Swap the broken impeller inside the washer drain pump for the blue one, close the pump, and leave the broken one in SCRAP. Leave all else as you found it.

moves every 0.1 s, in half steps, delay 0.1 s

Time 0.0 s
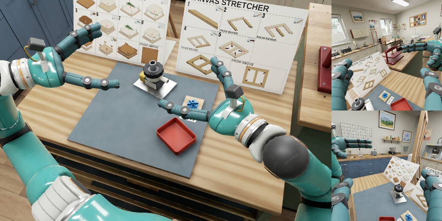C553 R508609349438507578577489563126t500425646i512574647m488574647e586667307 L462599362594507534532522408126t500575645i512426647m488426647e382664356

hold
B500502502
B500509507
B499517513
B498524519
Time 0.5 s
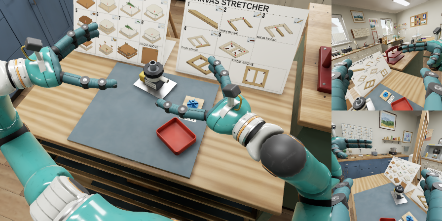C553 R505609350437507577576489564126t500425646i512574647m488574647e585667308 L459599363593507536533522408126t500575645i512426647m488426647e380664356

B498528523
B498531525
B498530525
B498527522
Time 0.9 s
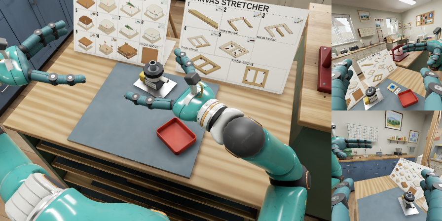C553 R487609357431507572572489569126t500425646i512574647m488574647e570667320 L439599366591507542540522411126t500575645i512426647m488426647e363664354

B499521517
B499514511
hold
hold
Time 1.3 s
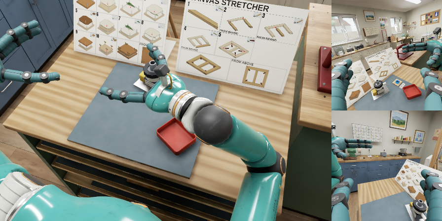C553 R474609361428507569568488572126t500425646i512574647m488574647e558667329 L426599368589507546544521413126t500575645i512426647m488426647e349664351

hold
hold
hold
hold
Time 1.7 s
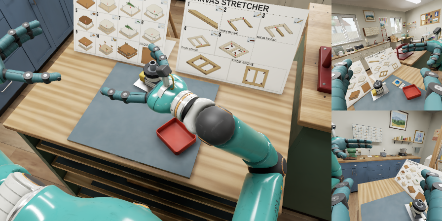C553 R475609361428507569568489572126t500425646i512574647m488574647e558667329 L427599368589507546544522413126t500575645i512426647m488426647e350664351

hold
hold
R519500482 L516518519497504508500t500492500i500509500m500509500
R538500461 L534538543493508516500t500488500i500512500m500512500
R555500448 L551552557489510521500t500489500i500511500m500511500
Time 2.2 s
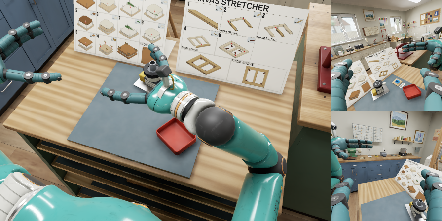C553 R476609359428507569568489572126t500425646i512574647m488574647e559667328 L428600369589509545542522412126t500574646i512428647m488428647e349664351

R560500444 L558558565488512529500t500491500i500511500m500511500
R560500444e565492457 L561560568485514534500t500493500i500511500m500511500
R544498459e570482453 L556558566486512536500t500494500i500511500m500511500
R521498481e542486471 L536538542492506523500t500494500i500504500m500504500
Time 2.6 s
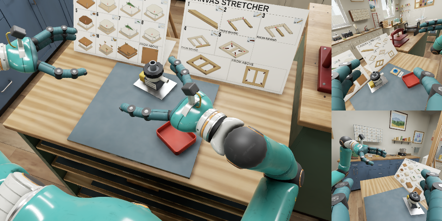C553 R488609348428507569569489572126t500425646i512574647m488574647e570667321 L440613383589531535529521407100t500560646i512443647m488443647e349658353

L510512515497502508500t500494500i500503500m500503500
Lt500500501i500504500m500504500
Lt500484500i500517499m500517499
R500500500 L502500499t500497500i500501500m500501500
